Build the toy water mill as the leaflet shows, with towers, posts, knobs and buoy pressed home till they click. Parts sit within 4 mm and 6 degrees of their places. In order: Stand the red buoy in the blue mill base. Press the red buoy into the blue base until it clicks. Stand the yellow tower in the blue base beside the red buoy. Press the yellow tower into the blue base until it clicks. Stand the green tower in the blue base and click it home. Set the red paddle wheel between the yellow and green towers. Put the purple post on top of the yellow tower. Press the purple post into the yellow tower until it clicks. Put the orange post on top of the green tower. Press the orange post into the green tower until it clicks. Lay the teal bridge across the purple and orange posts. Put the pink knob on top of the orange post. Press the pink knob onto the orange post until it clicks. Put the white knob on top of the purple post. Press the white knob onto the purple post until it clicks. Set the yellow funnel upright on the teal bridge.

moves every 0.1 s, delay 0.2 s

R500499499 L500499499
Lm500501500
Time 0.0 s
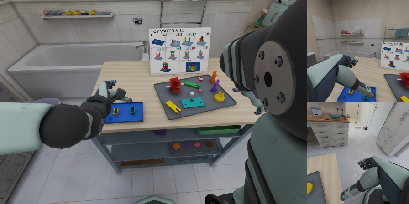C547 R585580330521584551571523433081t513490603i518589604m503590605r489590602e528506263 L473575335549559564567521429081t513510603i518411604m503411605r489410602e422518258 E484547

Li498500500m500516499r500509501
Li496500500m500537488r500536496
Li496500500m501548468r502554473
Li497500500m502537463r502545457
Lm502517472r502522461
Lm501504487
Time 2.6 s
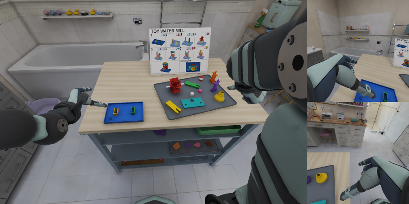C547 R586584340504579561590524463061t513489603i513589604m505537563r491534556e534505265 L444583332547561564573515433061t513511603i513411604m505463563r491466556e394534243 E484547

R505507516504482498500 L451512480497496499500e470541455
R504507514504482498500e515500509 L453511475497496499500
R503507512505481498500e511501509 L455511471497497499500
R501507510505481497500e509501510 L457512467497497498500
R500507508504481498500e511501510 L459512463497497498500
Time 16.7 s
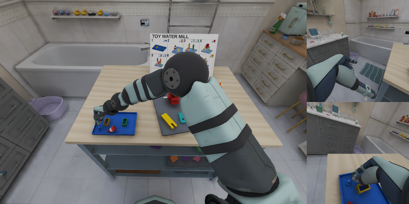C547 R437625333466588466430500571000t512533604i515541605m506537559r491534553e519538305 L384601281540567562584500445061t513511603i513411604m505463563r491466556e394598179 E484547

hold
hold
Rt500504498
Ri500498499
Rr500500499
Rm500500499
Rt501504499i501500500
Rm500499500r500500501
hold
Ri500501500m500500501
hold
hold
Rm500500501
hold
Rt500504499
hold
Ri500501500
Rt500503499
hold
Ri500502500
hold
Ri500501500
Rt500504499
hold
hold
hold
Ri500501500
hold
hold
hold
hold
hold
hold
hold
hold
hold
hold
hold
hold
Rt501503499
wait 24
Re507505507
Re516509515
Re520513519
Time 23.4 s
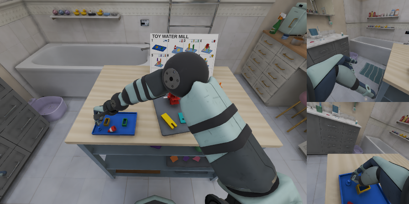C547 R437625333466588466430500571000t512532605i516541605m506537560r491534553e520538306 L384601281540567562584500445061t513511603i513411604m505463563r491466556e394598179 E484547

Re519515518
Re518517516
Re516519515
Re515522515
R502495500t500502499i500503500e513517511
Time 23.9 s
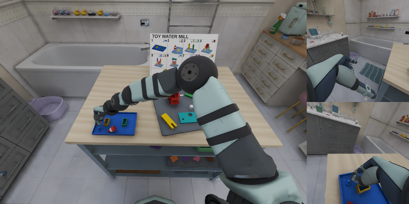C547 R437625333466588466430500571000t512532605i516541605m506537560r491534553e530546315 L384601281540567562584500445061t513511603i513411604m505463563r491466556e394599179 E484547

R505484502t500493500i500511502r500500501e511502504
R508476503500502498500t500482500i499524502m500500502r500500502e506488497
R511478502500505493500t500478500i498527501
R514486500500509489500i498520499
R514496499501511486500i498510498
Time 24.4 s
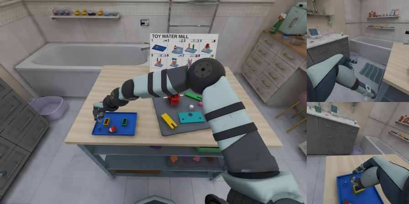C547 R440618334469589467432503573017t512519605i515559608m506537561r491534555e535545316 L384601281540567562584500445061t513511603i513411604m505463563r491466556e394599179 E484547

R514502499501512485500t500497500i499503499
R514504499501512485500i499500499
R515504499501512485500
R515504498501512485500t501501500
R514503498501511486500
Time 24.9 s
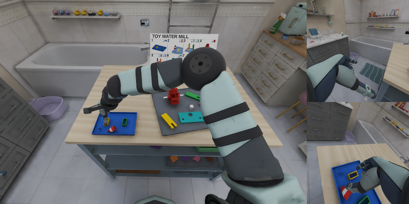C547 R448619334487595473452518586030t512510605i513568605m506537562r491534555e527537309 L384601281540567562584500445061t513511603i513411604m505463563r491466556e394598179 E484547

R513503498501510487500t501502500i500499500e479502490
R511503499500509489500t500501500
R509503499500507491500
R506501499500504494500
hold
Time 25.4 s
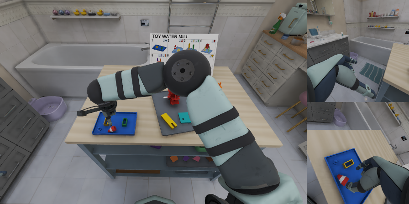C547 R454621334504597475472525593028t513511605i513567605m506537562r491534555e518537303 L384601281540567562584500445061t513511603i513411604m505463563r491466556e394598179 E484547

hold
R502500500501500500500
hold
hold
R502508495
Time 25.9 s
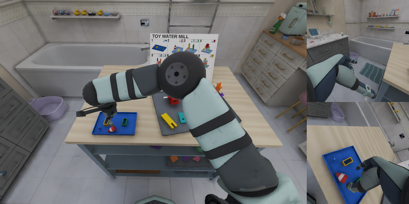C547 R455621334506597476474525593028t513511605i513567605m506537562r491534555e517537303 L384601281540567562584500445061t513511603i513411604m505463563r491466556e394598179 E484547

R503516492499500500500
R503520493
R502519495
R502516496
R502512497
